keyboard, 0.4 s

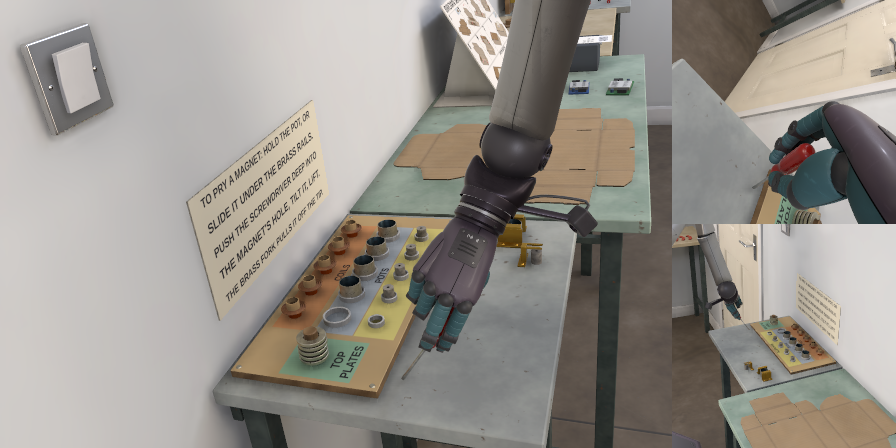R 50 485 648, -39 91 16, -40 -1 -92, 7, tips 14 36 124, 23 56 124, 6 61 125, -10 43 56, -22 41 51. Base. Camera 554, -7 44 89, 99 15 0

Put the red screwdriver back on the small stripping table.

> d24 f28 s9 i2 j5 x7
